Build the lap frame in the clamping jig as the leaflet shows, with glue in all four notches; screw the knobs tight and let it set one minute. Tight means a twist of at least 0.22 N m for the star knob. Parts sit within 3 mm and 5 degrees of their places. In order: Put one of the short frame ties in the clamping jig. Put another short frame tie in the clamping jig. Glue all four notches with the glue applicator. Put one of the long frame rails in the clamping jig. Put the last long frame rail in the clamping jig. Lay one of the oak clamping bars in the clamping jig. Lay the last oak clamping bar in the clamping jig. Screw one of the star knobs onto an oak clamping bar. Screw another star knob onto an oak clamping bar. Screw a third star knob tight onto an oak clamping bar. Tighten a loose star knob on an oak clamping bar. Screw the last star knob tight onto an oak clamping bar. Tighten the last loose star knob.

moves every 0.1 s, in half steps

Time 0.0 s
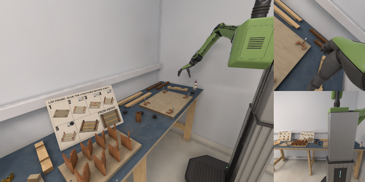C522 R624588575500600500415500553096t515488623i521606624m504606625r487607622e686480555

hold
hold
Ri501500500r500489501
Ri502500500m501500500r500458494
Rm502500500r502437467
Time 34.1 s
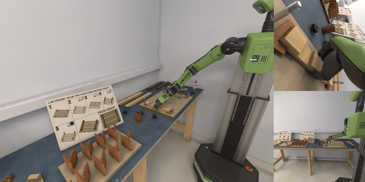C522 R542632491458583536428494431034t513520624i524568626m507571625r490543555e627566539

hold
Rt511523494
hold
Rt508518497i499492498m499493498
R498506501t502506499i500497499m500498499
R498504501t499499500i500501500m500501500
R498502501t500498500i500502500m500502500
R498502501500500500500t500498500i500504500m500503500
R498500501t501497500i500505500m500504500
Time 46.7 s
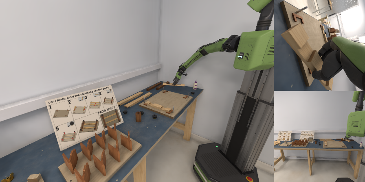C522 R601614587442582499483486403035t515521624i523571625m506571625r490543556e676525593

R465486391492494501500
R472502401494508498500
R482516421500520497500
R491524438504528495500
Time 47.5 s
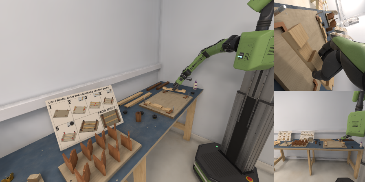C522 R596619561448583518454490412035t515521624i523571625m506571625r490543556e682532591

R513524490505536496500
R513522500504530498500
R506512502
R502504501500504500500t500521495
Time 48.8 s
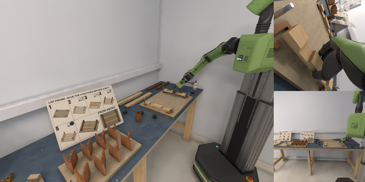C522 R598627560454584530436493423035t514521624i523571625m506571625r490543556e688544588

hold
hold
R500496500
R500492500e500492500
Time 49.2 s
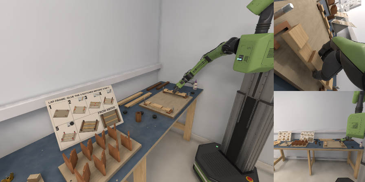C522 R598627560455584530436493423035t514521624i523571625m506571625r490543556e688544589

R500490500e501492498
hold
hold
hold
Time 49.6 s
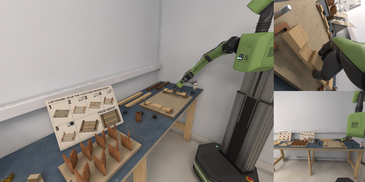C522 R599626560454584530436493423035t514521624i523571625m506571625r490543556e688543588

R501510498498500503500
R502518497497498508500
R502518497497498508500
R501510498496500505500
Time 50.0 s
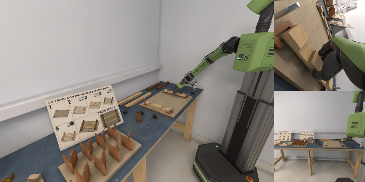C522 R599629560450582528437488423035t514521624i523571625m506571625r490543556e692547586

R504506495
R508504493
R506504495501500498500
R506502499t502521495i500491498m499488496
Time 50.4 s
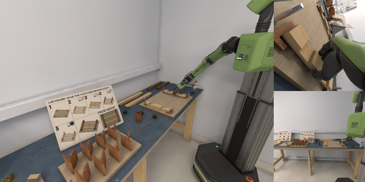C522 R599630559451582528437488423035t514521624i523571625m506571625r490543556e693549585

R506502499
R507502500501500498500
R508500503502500497500
R509500504
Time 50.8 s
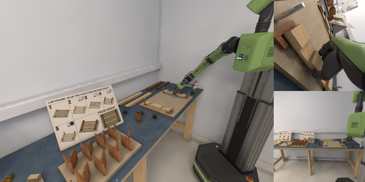C522 R600630560452583529437490423035t514521624i524571625m505571625r490543556e693548585

R509500502502500497500
R508500503
R506502502
R503502500503502500500
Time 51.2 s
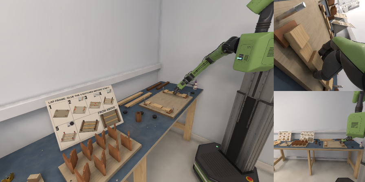C522 R601630560452583529437491423034t514522624i524571625m505571626r490543556e693547586

R500502497504514498500
R498502496506528495500
R496502495506530495500t504520495i498490498m500487495
R495500496505524496500
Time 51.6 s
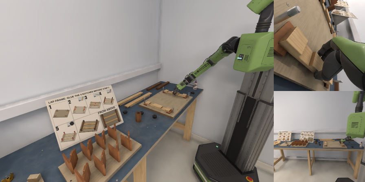C522 R600631560460583540425496434034t510521624i524570625m506572625r490543556e695553583

R497500498504514498500t508520495i498492498
hold
Rt510521495
hold
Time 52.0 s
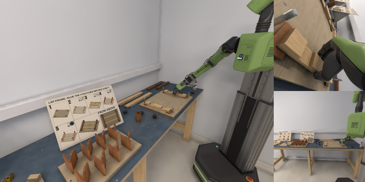C522 R600630560462582542423497436035t511521624i523569625m507572625r490543556e695555581

hold
R499492502e500496497
R499480502t510522495e500484497
R500474500e501478496
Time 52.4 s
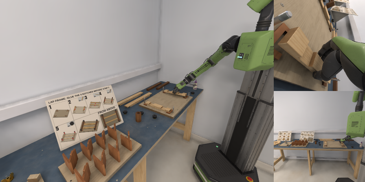C522 R600628560462582542423497436035t515520624i523570625m507572625r490543556e695553581

R502484501e502488497
hold
R500500500t504522495
hold
